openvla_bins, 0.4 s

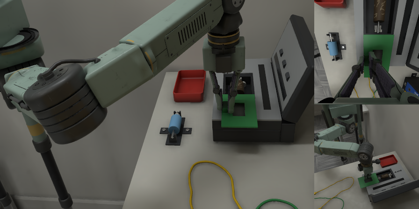R 154 -6 804, 13 83 54, 98 -1 -21, 11. Camera 544, -12 -83 -54

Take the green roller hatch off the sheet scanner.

128 130 129 127 128 127 55
